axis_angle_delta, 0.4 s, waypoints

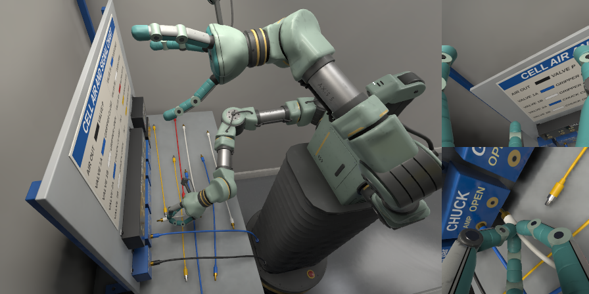R 679 20 930, 76 0 -65, -65 0 -76, 2, tips 0 -7 145, 10 4 146, -9 3 146. L 655 41 1535, 98 0 -17, 0 -100 0, 142, tips 0 82 147, 71 -41 147, -71 -41 147. Base. Camera 639 403 1732, -19 -65 -74, -98 20 8

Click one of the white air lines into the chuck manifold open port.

right position: 1.5 0.2 0.0; rotation: -0.03 -0.99 0.12 4.7; gripper: 0.0; thumb: 0.0 0.2 -0.1; index: -0.7 -0.3 -0.4; middle: 0.7 -0.2 -0.4
left position: 0.0 0.0 0.0; rotation: 0.96 0.29 -0.03 0.1
base: 0.0 0.0 0.0
